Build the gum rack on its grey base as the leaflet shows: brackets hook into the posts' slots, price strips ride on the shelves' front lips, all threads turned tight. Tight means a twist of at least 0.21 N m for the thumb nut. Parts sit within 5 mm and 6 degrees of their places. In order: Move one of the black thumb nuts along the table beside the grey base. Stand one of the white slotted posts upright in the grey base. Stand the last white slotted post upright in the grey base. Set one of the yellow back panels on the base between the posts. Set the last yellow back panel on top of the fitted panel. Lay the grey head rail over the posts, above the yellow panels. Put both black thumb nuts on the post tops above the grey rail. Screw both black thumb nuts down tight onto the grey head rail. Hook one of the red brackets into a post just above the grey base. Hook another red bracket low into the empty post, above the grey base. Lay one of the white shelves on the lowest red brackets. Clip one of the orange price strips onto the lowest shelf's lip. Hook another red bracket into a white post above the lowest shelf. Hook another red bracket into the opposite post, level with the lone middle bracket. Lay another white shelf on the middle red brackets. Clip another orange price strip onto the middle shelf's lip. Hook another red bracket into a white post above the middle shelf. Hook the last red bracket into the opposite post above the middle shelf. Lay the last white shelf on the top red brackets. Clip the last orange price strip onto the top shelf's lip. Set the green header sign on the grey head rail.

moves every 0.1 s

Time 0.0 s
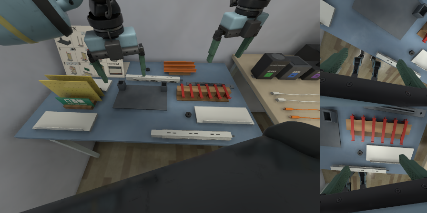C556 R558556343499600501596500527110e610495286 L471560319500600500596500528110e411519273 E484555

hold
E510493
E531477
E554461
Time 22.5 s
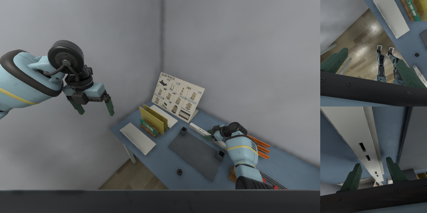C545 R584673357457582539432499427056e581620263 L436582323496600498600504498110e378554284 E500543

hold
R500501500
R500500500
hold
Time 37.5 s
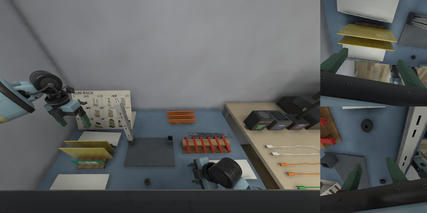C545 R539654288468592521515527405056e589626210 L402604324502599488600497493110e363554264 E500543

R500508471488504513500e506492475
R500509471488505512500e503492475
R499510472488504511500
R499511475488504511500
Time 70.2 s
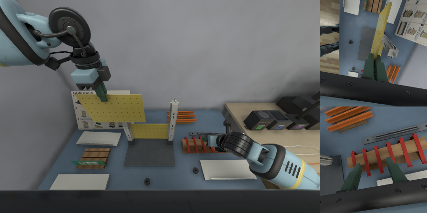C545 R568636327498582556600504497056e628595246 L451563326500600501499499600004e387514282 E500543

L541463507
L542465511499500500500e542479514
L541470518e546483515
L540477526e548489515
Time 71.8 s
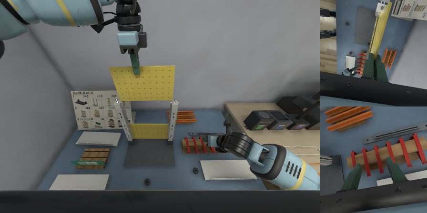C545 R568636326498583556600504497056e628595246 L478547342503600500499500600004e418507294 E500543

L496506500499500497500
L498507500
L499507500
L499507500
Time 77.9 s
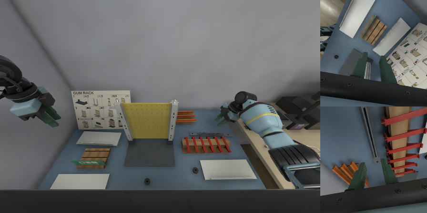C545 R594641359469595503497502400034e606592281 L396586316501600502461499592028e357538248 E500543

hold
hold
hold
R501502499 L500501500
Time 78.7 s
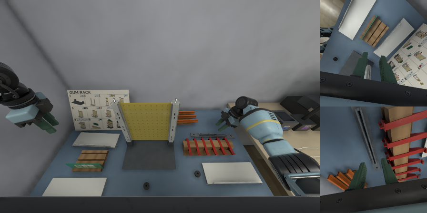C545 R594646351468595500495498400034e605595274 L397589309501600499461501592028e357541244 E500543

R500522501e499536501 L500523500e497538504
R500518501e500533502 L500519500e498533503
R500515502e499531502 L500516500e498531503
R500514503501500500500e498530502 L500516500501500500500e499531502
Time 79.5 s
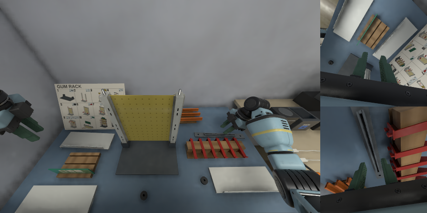C545 R594637342468595502495500400034e604601265 L396581298501600502461499592028e355549236 E500543

hold
hold
hold
R499506499
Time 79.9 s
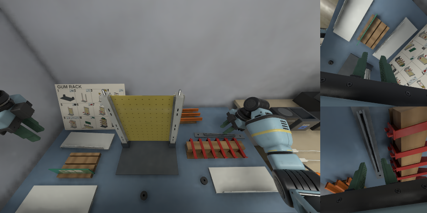C545 R594638342468595502495500400034e604601265 L396582298501600501461499592028e355549236 E500543

R498511499
R499517499499500499500
R500520500
R500521500
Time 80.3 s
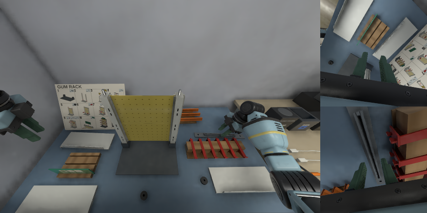C545 R594645342469595501495499400034e603602265 L396582298501600501461499592028e355549236 E500543

R500519499
R500515499
R500510500
hold
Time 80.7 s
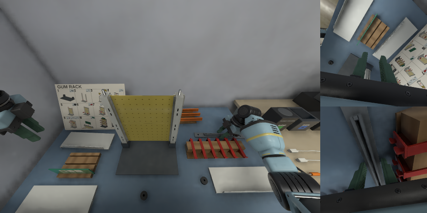C545 R594651341469595501495500400034e602603264 L396582298501600501461499592028e355549236 E500543

hold
R500500500
hold
R500501500500500500466
hold
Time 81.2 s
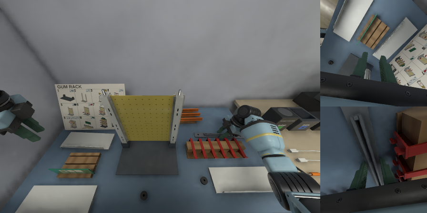C545 R594651342469595501495500400022e601603264 L396582298501600501461499592028e355549236 E500543

hold
hold
R500499499
R500494499
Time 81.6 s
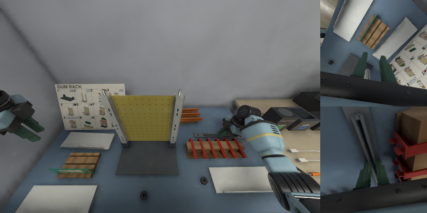C545 R594650341469595501495500400013e601603264 L396582298501600501461499592028e355549236 E500543

R500487500
R500484501
R500485501
R500491500
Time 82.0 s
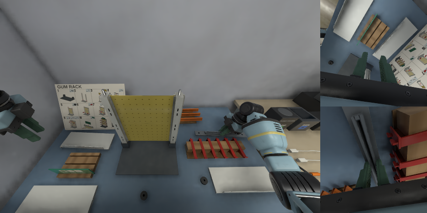C545 R594645341469595501495500400013e602603264 L396582298501600501461499592028e355549236 E500543

hold
hold
hold
Re505497499
Re512492498
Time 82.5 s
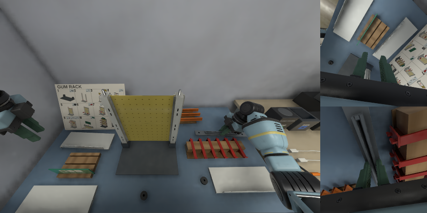C545 R594645341469595501495500400013e603602264 L396582298501600501461499592028e355549236 E500543

Re516489498
Re517488498
Re517487498
Re516486499
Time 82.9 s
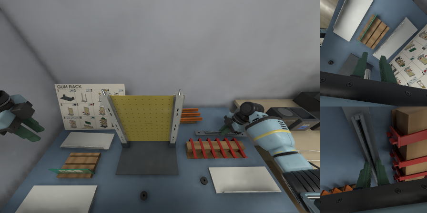C545 R594644341470595501495500400013e610597263 L396582298501600501461499592028e355549236 E500543

Re515485499
Re514485500
Re511487500
hold
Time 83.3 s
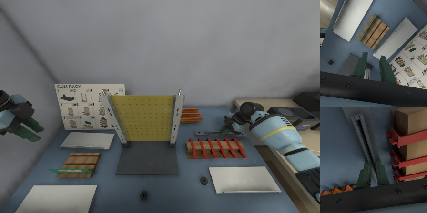C545 R594644341470595501495500400013e616591263 L396582298501600501461499592028e355549236 E500543

R501499500
hold
hold
hold
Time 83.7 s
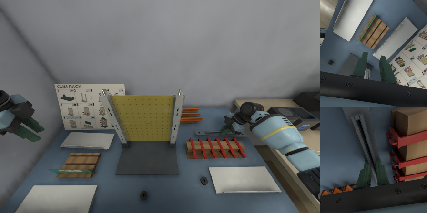C545 R594644341469595501495500400013e616590263 L396582298501600501461499592028e355549236 E500543

R500494501e498498500 L500495500e500499500
R500484502501500501500e493493499 L500486500501500500500e501494500
R500474502502500500500e490486499 L500478499e502488499
R500469502e488481499 L499473499501500500500e503485500
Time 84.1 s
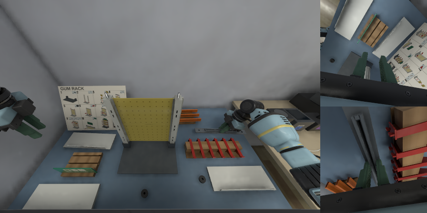C545 R594642346469595503495502400013e614594266 L396581301501600503461498592028e356553239 E500543

R500470501e488479501 L500472500501500500500e503485502
R500475501500500500500e488479500 L500475500e504485501
R500480500e488478499 L500479500e504485500
R500482499e486478499 L500482500e504485499
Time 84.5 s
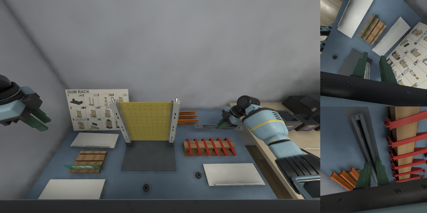C545 R594643353469595504495502400013e608596274 L396581309501600504461497592028e357557247 E500543

R500486498e483478500 L500487500e505487498
R500497496498500500500e481481501 L500495500498500500500e505491498
R500505496e486492501 L500502500e504498500
Re494502500
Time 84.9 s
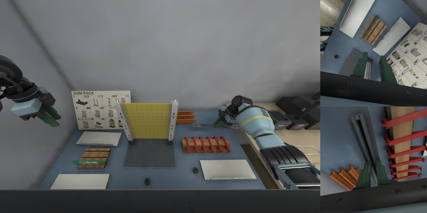C544 R594649359469595502495500400013e601595282 L396586316501600502461499592028e359560254 E500543

L500501500
hold
hold
R487487498501499505500
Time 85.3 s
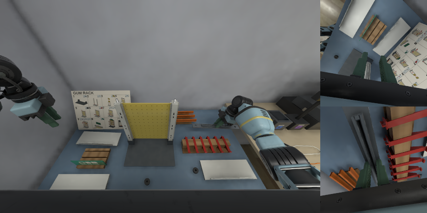C545 R593649359468595502495500400013e601596281 L396586316501600502461499592028e359561253 E500543

R475474496502499509500
R471462494502500512500
R472453493503500514500
R474449494503500514500
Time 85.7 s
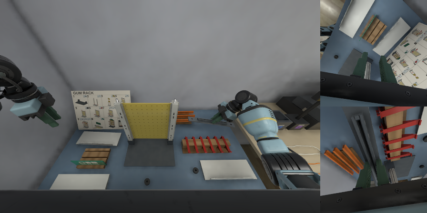C545 R581632356452587506495504400013e602599278 L396586316501600502461499592028e359561253 E500543

R476447495503500513500e507497499
R477447497503500512500e514489500
R478447498502500512500e515485502
R476446499502499511500e512483505
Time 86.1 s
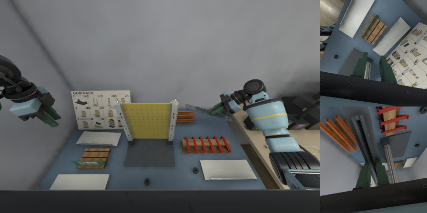C545 R571609355437577509494506400013e606596277 L396586315501600502461499592028e359560253 E500543

R475448499502499510500e505486508
R474448500502500508500e502485510
R472450501502500507500e500483512
R470452501502500505500e495483515
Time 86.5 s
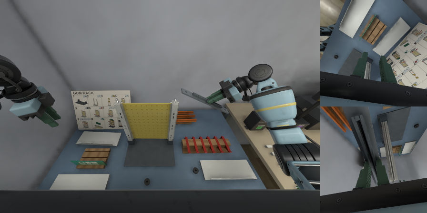C545 R560588355429570511494509401013e608589282 L396586315501600502461499592028e359561253 E500543

R468454501501499504500
R466456500
R464458500e490477519
R461461499501500498500e490474520
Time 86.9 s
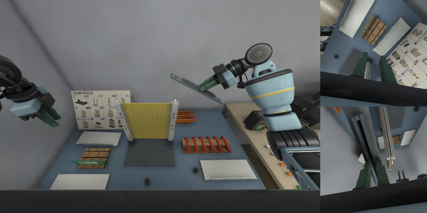C545 R544569355428569510494509401013e603581290 L396586316501600502461499592028e359561253 E500543

R460465498500500497500e482475521
R457470498499499496500
R455471497500499494500
R452478495499499492500e473472519
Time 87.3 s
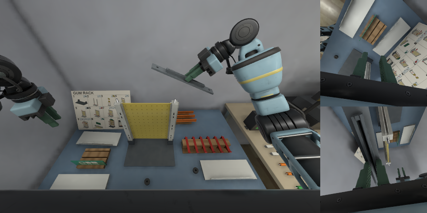C545 R525557353434575509496508400013e593570299 L396586316501600502461499592028e359560253 E500543

R451483493499499492500e474469517
R451490492498500491500e469473515
R450496491498500489500e462477513
R451506489498499488500e459482510
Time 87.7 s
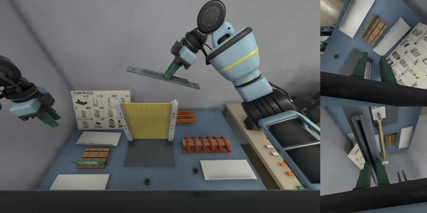C545 R503554349447585505498505400013e578558306 L396586315501600502461499592028e359560253 E500543

R453512487498499488500e460486506
R457521486497499487500e461491504
R464528487497499487500
R476529490498499489500
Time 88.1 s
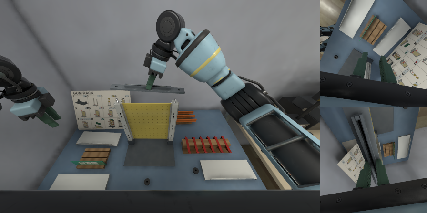C545 R486564344464593501500501400013e562554308 L397586315501600502461499592028e360561253 E500543

R487523494499500492500
R496515497499500496500
R499506498
R500501499500500500500
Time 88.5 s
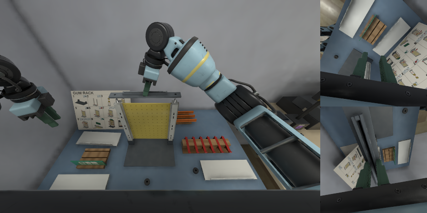C545 R484570343470595500500500400013e557556307 L396586315501600502461499592028e359560253 E500543

hold
R500499500
hold
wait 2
R501502500
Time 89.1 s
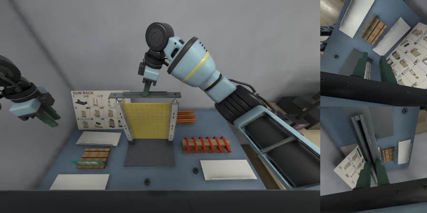C545 R484570343470595500500500400013e557556307 L396586315501600502461499592028e359560253 E500543

R501505500
R501507500500500501500
R500506500
R500507500
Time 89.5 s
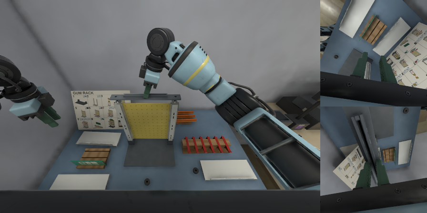C545 R484573343469595500500500400013e558558307 L396586315501600502461499592028e359560253 E500543

R500508500
R500509500
R500510500
R500509500
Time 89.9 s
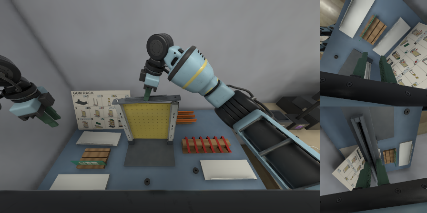C545 R484577343470595500500500400014e559560307 L396586315501600502461499592028e359560253 E500543

R501509500
hold
hold
hold
hold
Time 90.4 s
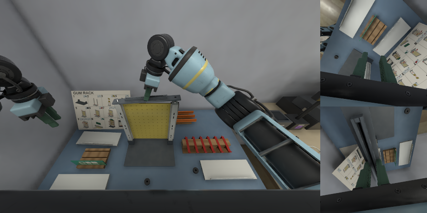C544 R484577343469595500500501400013e559561307 L396586315501600502461499592028e359561254 E500543

R500506500
R500502500
R500497500
R500491500
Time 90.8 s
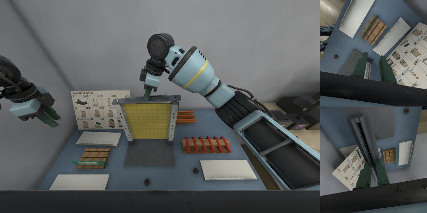C545 R484576342469595500500500400013e559560307 L396586315501600502461499592028e359560253 E500543

R500486500
R500485500
R500488500
R500490500501500501500
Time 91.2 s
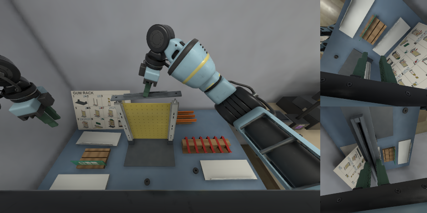C545 R484570343469595500500500400013e558557307 L396586315501600502461499592028e359560253 E500543

hold
hold
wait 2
R500499500500500501500
R500499500499500503500
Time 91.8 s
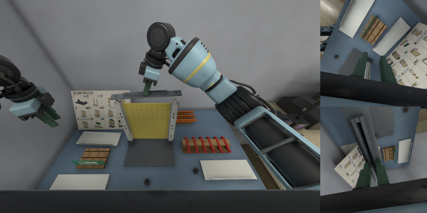C545 R484570343468595501500501400013e558557307 L396586315501600502461499592028e359560253 E500543

R501499500499500505500
R501500500499500505500
R500502500500500504500
R499505500
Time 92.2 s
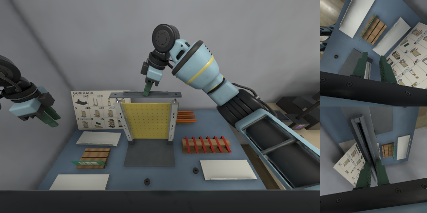C545 R484570343462592500500500400013e560560307 L396586315501600502461499592028e359560253 E500543

R500507500500500501500
R500508500
R500508500e504502499
R500508500
